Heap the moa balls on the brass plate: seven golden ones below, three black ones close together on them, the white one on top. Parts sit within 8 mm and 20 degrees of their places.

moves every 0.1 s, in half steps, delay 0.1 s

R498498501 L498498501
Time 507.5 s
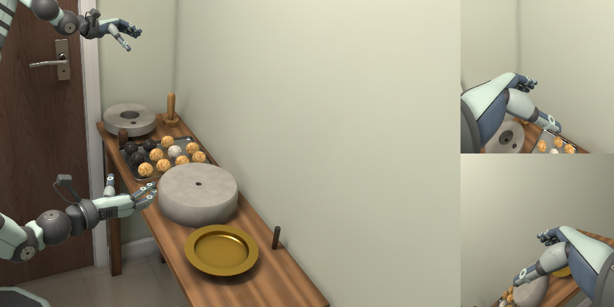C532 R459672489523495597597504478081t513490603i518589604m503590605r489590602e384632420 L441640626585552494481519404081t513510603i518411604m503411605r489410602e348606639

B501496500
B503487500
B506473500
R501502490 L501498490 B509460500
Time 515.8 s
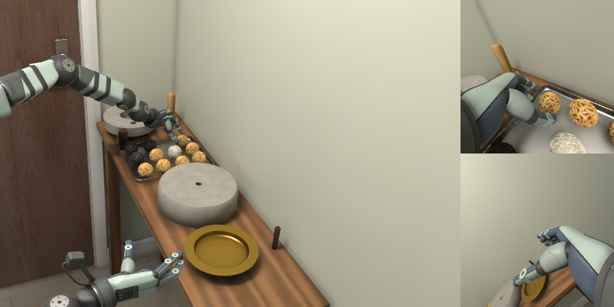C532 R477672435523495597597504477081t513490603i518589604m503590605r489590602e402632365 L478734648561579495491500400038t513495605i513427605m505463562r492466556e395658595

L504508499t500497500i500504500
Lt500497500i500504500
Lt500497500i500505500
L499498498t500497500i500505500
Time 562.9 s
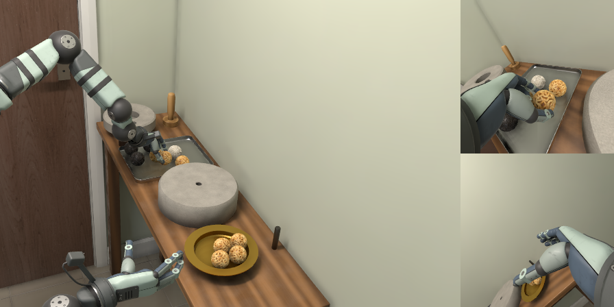C532 R477672435523495597597504478081t513490603i518589604m503590605r489590602e402632365 L468722604550587498487506401027t512488605i512435606m505463556r492465550e396631588

L539418432498518499500e500460479
L545432419498520499500
L549448412501522498500
L553462407501524498500
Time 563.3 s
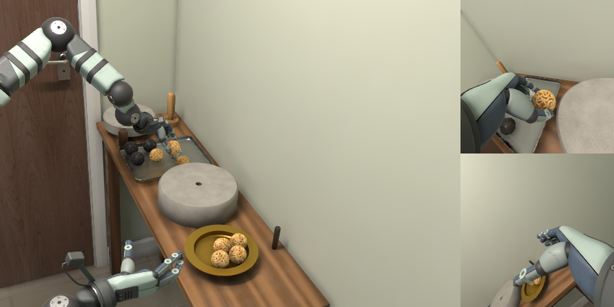C532 R477672435523495597597504477081t513490603i518589604m503590605r489590602e402632365 L476707589550586491474505404027t512488605i512435606m505463556r492465550e398623583

L556478401499524498500
L557488399498524499500
L556498401498526499500
L556506401499526498500
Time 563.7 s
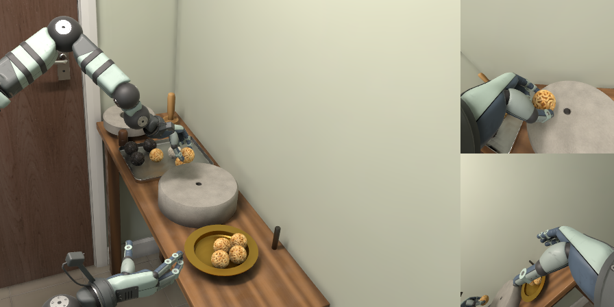C532 R477672435523495597597504477081t513490603i518589604m503590605r489590602e402632365 L490703565547586481455505411027t512488605i512435606m505463556r492465550e407621572

L556516403499524498500
L556522403501524498500
L555530407501522498500
L552538409499520498500
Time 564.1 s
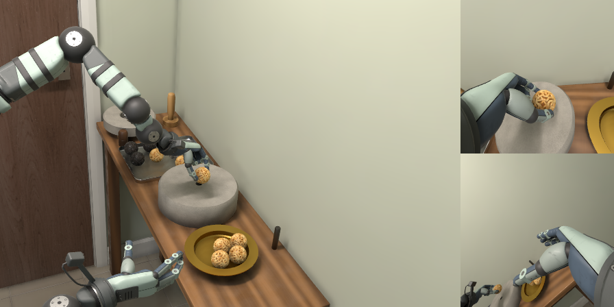C532 R477672435523495597597504477081t513490603i518589604m503590605r489590602e401632365 L501707547545585474442505419027t512488605i512435606m505463556r492465550e417626561

L549546414498518499500
L546552417498518499500
L537554431499514498500
L529550448501510498500
